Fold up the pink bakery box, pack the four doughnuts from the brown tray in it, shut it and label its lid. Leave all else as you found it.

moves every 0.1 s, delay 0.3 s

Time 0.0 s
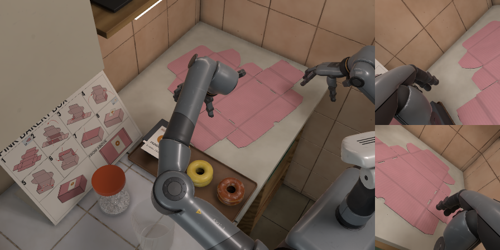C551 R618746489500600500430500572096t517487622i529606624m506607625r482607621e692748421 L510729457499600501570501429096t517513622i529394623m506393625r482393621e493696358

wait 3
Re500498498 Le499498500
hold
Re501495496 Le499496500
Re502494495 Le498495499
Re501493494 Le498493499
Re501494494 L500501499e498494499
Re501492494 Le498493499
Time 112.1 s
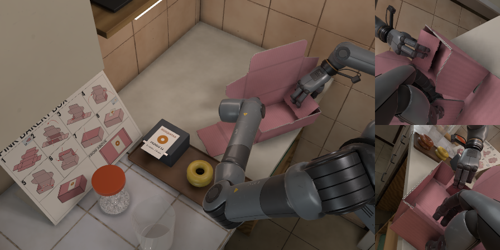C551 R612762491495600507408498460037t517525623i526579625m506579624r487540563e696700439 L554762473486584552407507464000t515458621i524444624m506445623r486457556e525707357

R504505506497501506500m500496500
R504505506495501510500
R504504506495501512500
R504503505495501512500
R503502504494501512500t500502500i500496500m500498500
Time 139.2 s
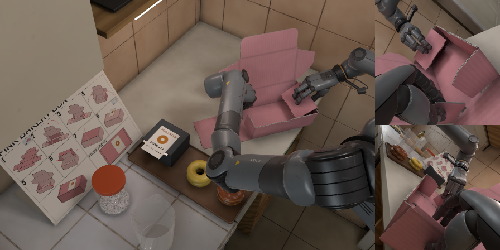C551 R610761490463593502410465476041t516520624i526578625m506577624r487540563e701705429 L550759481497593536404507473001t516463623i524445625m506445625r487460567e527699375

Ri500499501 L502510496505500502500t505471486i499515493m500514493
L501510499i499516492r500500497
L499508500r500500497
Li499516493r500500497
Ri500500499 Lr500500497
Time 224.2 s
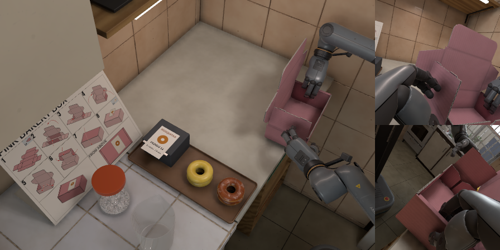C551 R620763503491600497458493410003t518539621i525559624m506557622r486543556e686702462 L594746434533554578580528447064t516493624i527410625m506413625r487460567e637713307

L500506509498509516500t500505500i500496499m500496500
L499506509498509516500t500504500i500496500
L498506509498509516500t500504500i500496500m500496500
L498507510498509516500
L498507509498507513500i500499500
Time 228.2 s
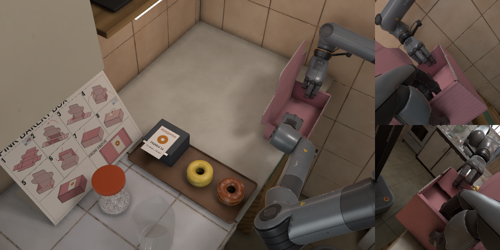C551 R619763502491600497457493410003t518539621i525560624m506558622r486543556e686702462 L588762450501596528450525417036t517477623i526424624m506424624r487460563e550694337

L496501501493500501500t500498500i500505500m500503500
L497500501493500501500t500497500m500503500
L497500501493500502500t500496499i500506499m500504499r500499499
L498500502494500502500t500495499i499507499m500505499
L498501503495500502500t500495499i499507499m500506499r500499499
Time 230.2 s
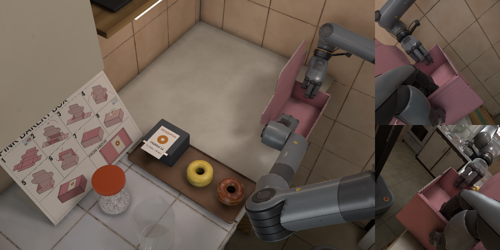C551 R619763502491600497457493410003t518539621i525560624m506558622r486543556e686702462 L585762449508596525448526419013t517463621i525433625m506433625r487459560e545686340

L498500501510499494500
L498500501508499495500t503484494i499515495m500515493
L499500501505500497500
L499500503500500500500t503483493i499515495m500515493r500500499
L500501504494500503500
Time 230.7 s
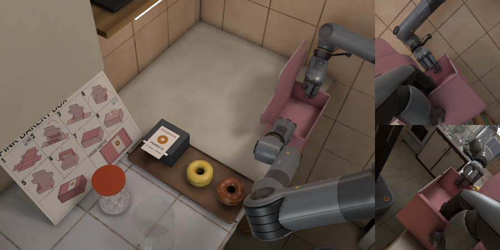C551 R619763502491600497457493410003t518539621i525560624m506558622r486543556e686702462 L585762449518589541452544425012t517462621i525434625m506433625r487458559e544683339

L502502504489501506500t503481492i499514495m500515493r500499499
L503504504486501508500
L503506504484500510500e511520499
L502508503484500510500e510517506
L502510503483500510500
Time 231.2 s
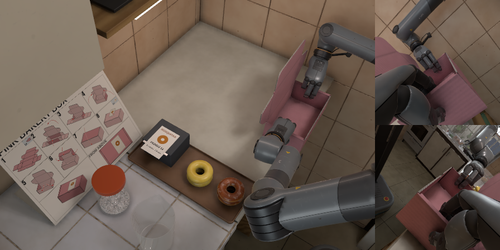C551 R619763502491600497457493410003t518539621i525560624m506558622r486543556e686701462 L585762449516591538451541423009t517462621i525436624m506436624r487458557e544684340

L501511502485500508500t504479490m500512495r500500499
L500512501491499505500
Lt504477490i499510497m500510497
Lt503477490i499511497
hold
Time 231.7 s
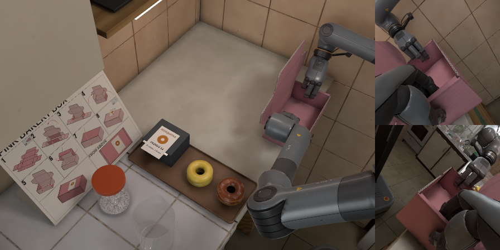C551 R619763502491600497457493410003t518539621i525560624m506558622r486543556e686701462 L585762450500599513446511416008t517464621i525439623m506438622r486457557e547688344

L499511499497500500500
L498509500494501502500
L498506501492501504500
L497504501491501505500
L497503501
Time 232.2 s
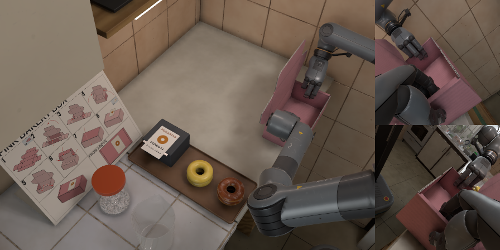C551 R619763502491600497457493410003t518539621i525560624m506558622r486543556e686701462 L585762450498599511446508416009t517464621i525439623m506439622r486457556e547689345

L496503500501500499500
L496502499507500495500
L496502498509500493500
L496502499510499493500
L496502499511499493500
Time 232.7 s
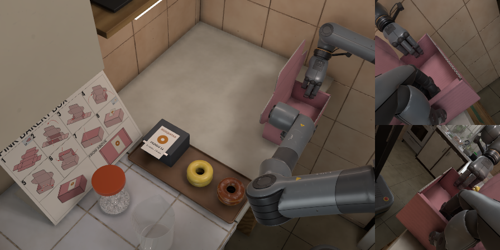C551 R619763503490599497457493410003t518539621i525560624m506558622r486543556e686701462 L585761450494600504445500417009t517464622i525439623m506439622r486457556e546687349

L497502499511500493500t503478490i499513495m500511495
L497502499511500493500
L497502500510500493500
L498502500510500493500
L498501501510499493500
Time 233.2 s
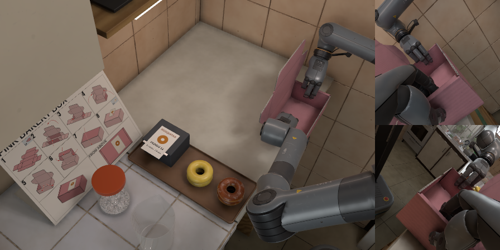C551 R619763502490600497457493410003t518539621i525560624m506558622r486543556e686701462 L585761450507597524446523419008t517463621i525438624m506438623r486457556e546688341

L497501501509499493500t503481492m500512494e487471520
L497501501508499494500t503479491i499516494m500515493e489473522
L497501502507500496500t503480492i499514495
Li499515495
L499501502498500501500m500515493
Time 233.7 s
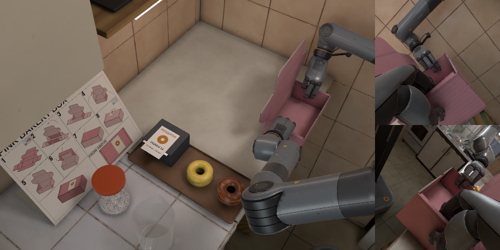C551 R619763502491600497457493410003t519539621i525560624m506557622r486543556e686701462 L584762449519589541451544425004t517460620i525440623m506439623r486457556e542679343

L503501503494500503500
L505502503491501505500e513532475
L504503502489501506500
L502505502487500508500
L502507503486500509500
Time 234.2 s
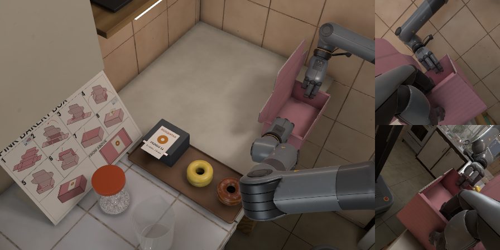C551 R619763503491600497457493410003t519539621i525560624m506557622r486543556e686702462 L584762450519589542451545425004t516461621i525441624m506439624r486457556e541677345

L502508503485500510500
L502510503484500510500
L501510502488500507500e505507513
hold
L499511500t504478490i499511496m500511495
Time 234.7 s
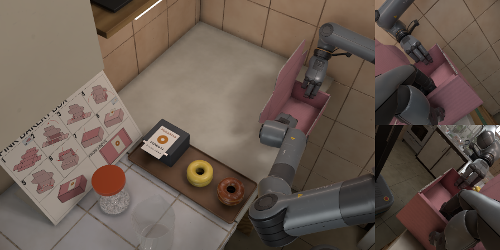C551 R619763503491600497457493410003t519539621i525560624m506557622r486543556e686701462 L584762450504598520446519418003t516461621i525441624m506441623r486457556e548690341

hold
hold
R502506501 L499506500
R501501501 L499501501
R501495500500500500500 L499495501500500500500
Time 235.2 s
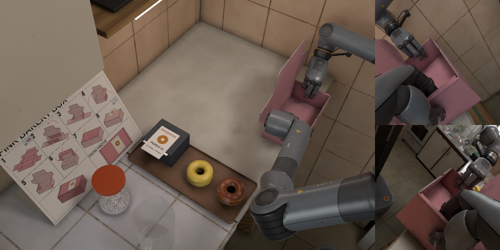C551 R619763503490600497457494410003t519539621i525560624m506557622r486543556e686701462 L584762450498599512445509417003t517462621i525442623m506442622r486457556e549692344

R500489500 L499490501
R492489496501501501500 L491490499501501500500t504475489i499513495m500513494
R481494492500502501500 L478495496500502500500
R474499489500503500500 L468499495500503500500
R471500490500503500500 L465501495500504500500
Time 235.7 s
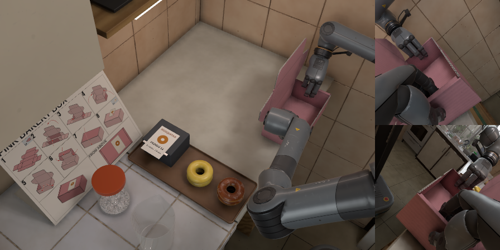C551 R619761503491600497457493410003t519539621i525560624m506557623r486543556e688702462 L584760451499599511445509417004t517462621i525442623m506441622r486457556e548691343

R472501490500503500500 L466501496500504499500
R474500490500503500500 L468500496500503499500
R475499490500504500500 L469499496500503500500
R475499489500503500500 L469499496500504500500
R473499489500503501500 L468500496500504500500
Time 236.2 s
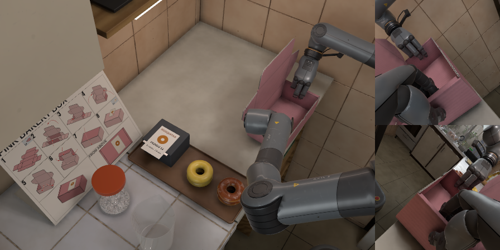C551 R606760498490600498452493412003t519539621i525560624m506557623r486543556e681702461 L569759448499599512440509421003t517462622i524443623m506442622r486457556e543682343

R473501489500503501500 L468500496500503500500
R472500489500503500500 L468500496500503500500
R473500489500504500500 L469500496500504500500
R481501492 L479502497
R492505496 L492505500
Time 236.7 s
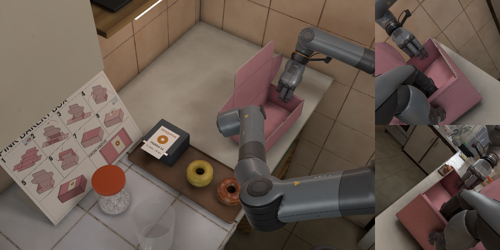C551 R593760493490599498447493416003t519538621i525560624m506557623r486543556e672701459 L551759446500599512435509425003t516463622i524443623m506442623r486457556e542679343

R499506499 L500507501
R501507500 L503507501
R501505499 L503506501
hold
hold
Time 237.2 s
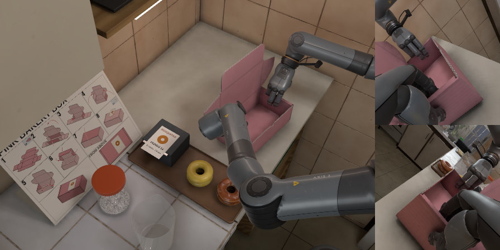C551 R584761490490600499444494418003t519538621i525560624m506557622r486543556e666699458 L541760445500599512432509427004t516463622i524443623m506442623r486457556e542680345

hold
Ri499485495 L502501500t504475489
Rt501517493i499489496m500494497 Lt503482493i499508497m500508496
Rt500512496i499491498m500496499 Lt502488496i500505499m500506498
Rt500506498i500496498m500498499 Lt501494498i500502499m500503499
Rt500501500i500500499m500500499 Lt500499500i500500499m500500499
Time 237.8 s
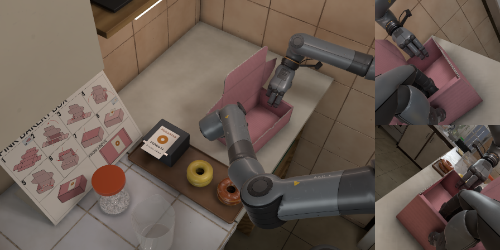C551 R585763491490599499444494418003t519538621i525559624m506557622r486543556e666700458 L541761445500599512432509427003t516463622i524443623m506442622r486457556e543681345

R500500500t500500499i500501500m500501500 Lt500500499i500499500m500499500
Rt500499499i500502500m500502500 Lt500501500i500498500m500498500
Rt500499499i500502500m500502500 Lt500501499i500498500m500498500
hold
Rt500494501i501507500m500507501r500499502 Lt501508500i501492501m500493501r500501503
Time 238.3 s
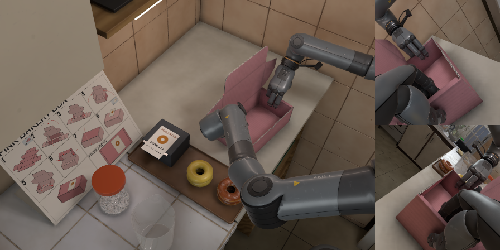C551 R585763490490599499444493418006t519536622i525560624m506557622r486543556e666699458 L542761445500599512432509427006t516465623i525442623m506441622r486457556e543681345

Rt499491501m500508501r500499505 Lt501510501r500502506
Rt498490502m500508502r500499505 Li501493501m500494502r500502508
Rt499495501r500499505 Lt500504501m500497501r500502506
Rt499498501r500499505 Lm500498501r500501505
Rr500499505 Li500499500
